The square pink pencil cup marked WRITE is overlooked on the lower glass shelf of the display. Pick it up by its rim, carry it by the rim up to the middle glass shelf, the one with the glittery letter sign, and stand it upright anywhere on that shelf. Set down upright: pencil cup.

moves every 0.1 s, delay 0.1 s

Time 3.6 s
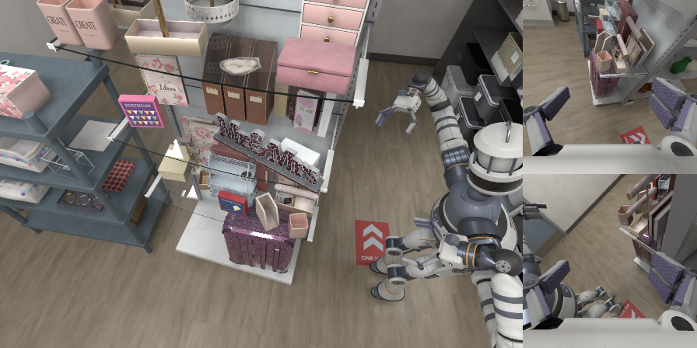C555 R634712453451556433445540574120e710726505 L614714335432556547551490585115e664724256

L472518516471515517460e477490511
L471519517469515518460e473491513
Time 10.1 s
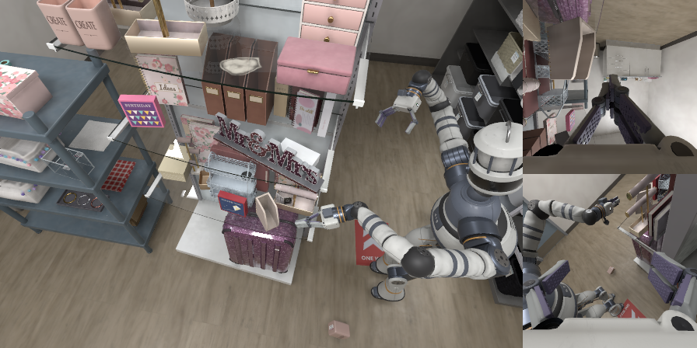C555 R634712453451556433445540574120e710726505 L539760371406534494506500400000e617714317

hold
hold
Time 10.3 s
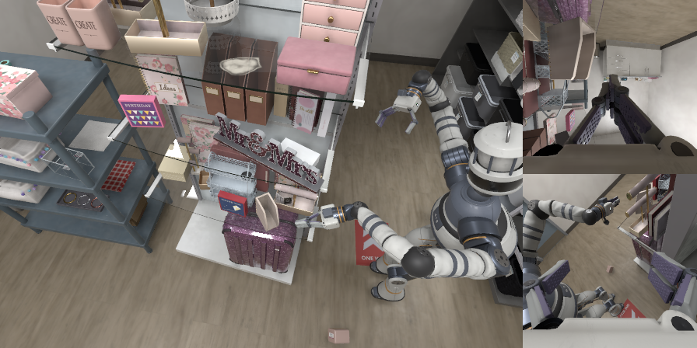C555 R634712453451556433445540574120e710726505 L539760371406534494506500400000e617714317

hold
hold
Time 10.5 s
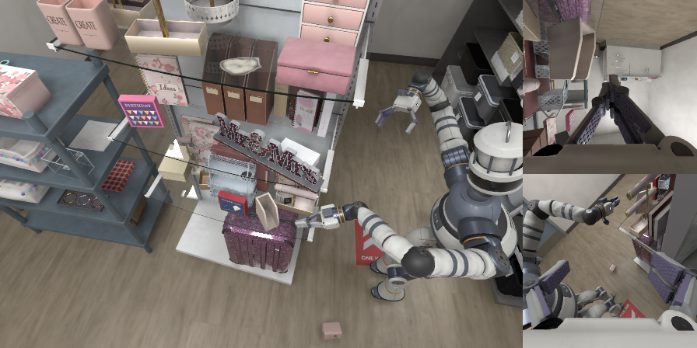C555 R634712453451556433445540574120e710726505 L539760371406534494506500400000e617714317

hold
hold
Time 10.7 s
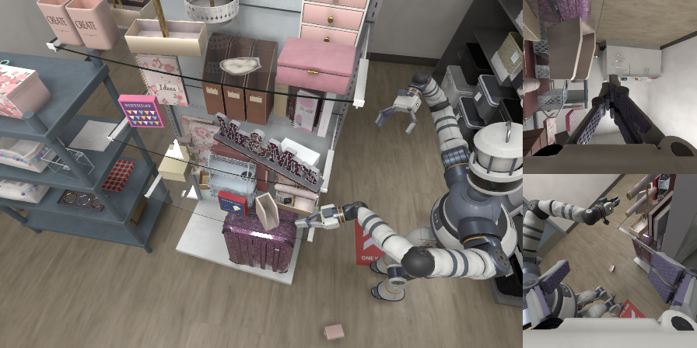C555 R634712453451556433445540574120e710726505 L539760371406534494506500400000e617714317

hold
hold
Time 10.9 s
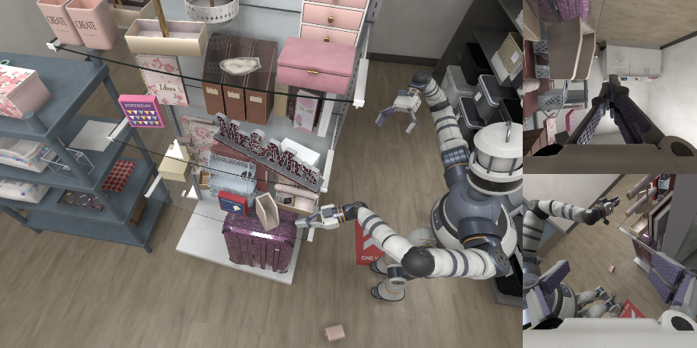C555 R634712453451556433445540574120e710726505 L539760371406534494506500400000e617714317

L507509495506496500532
L514519489512491500500
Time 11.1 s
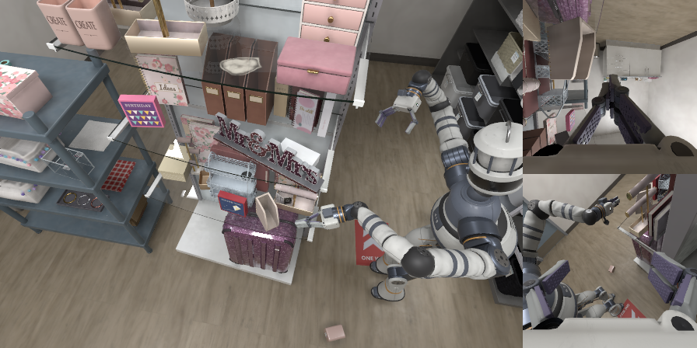C555 R634712453451556433445540574120e710726505 L539760371406534494507501400000e617715317

L522531482519486500500
L527538478524483500500
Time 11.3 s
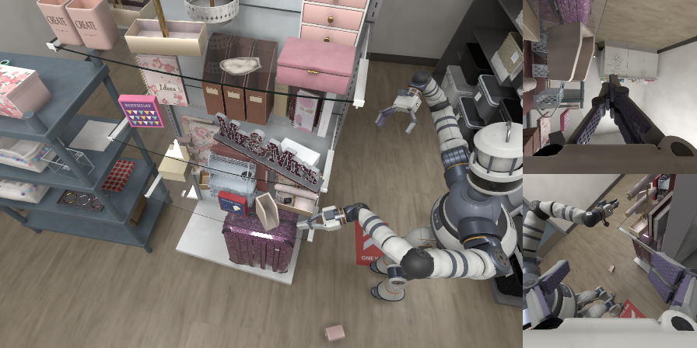C555 R634712453451556433445540574120e710726505 L541763369407535492512508401000e617716316

L531543475528481500500
L532544474529479500500
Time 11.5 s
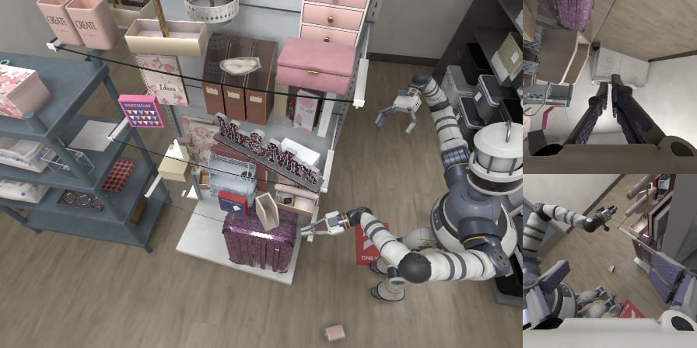C555 R634712453451556433445540574120e710726505 L548772364408537486525528407028e616723312

L532544474528479500500e499536485
L532545476528479499500
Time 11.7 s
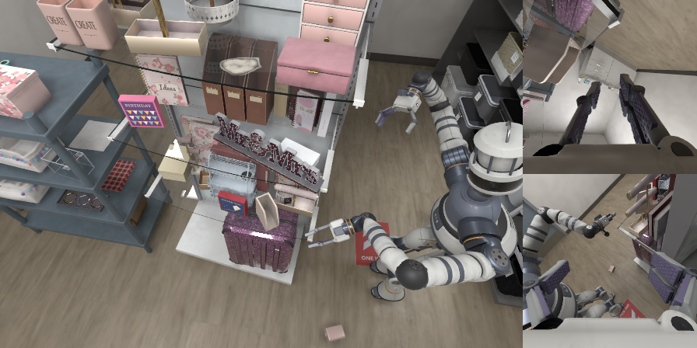C555 R634712453451556433445540574120e710726505 L554781359410540481537545419032e616730308

L532546475528479499500
L531546476528479499500
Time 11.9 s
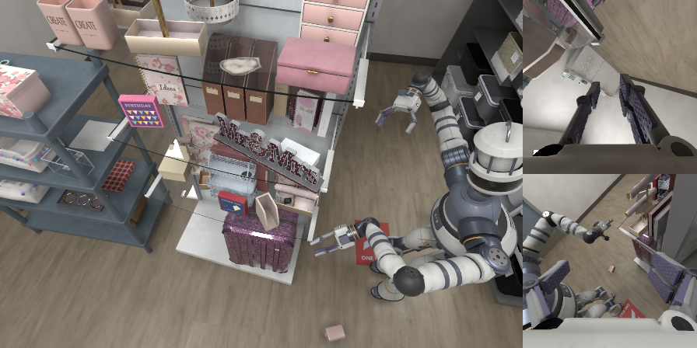C555 R634712453451556433445540574120e710726505 L561790354414545477548559435032e616737305

L530547476527479498500
L531548476527480497500
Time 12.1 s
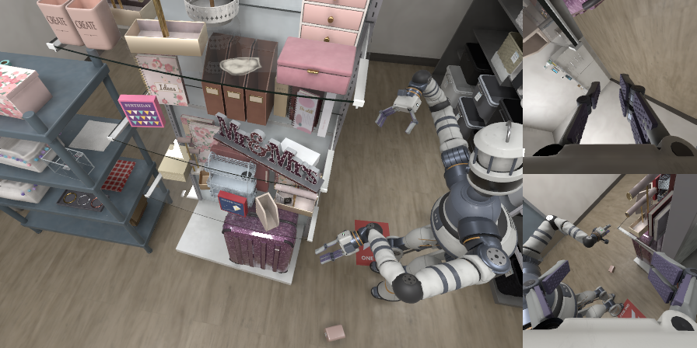C555 R634712453451556433445540574120e710726505 L567799349417550475556570455032e618743301

L530548477527481497500
L530548478527481497500e518532475
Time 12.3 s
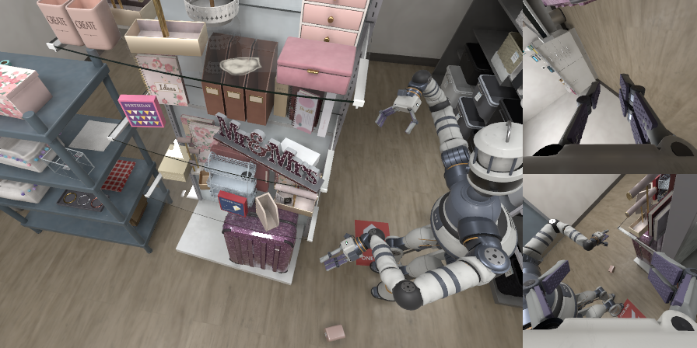C555 R634712453451556433445540574120e710726505 L573808344422557474562575476032e620749297

L529549479526481496500
L528548479526481496500
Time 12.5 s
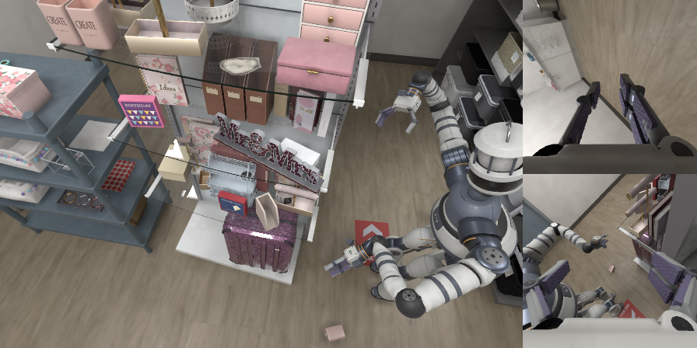C555 R634712453451556433445540574120e710726505 L579818340427563475565576499032e624755292

L528549479526480496500
L528549480525480496500
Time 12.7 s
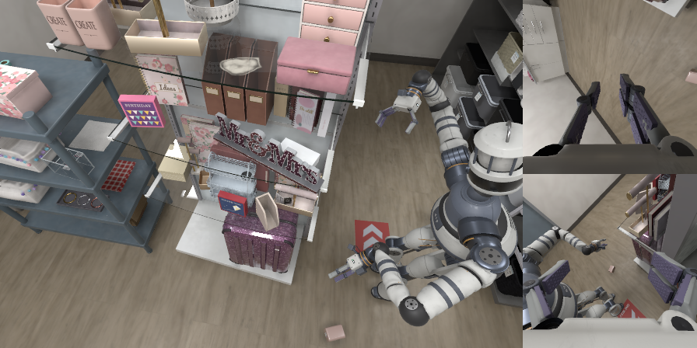C555 R634712453451556433445540574120e710726505 L583825337430568477566573516032e626758289

L528549481523480496500
L528549481522479496500
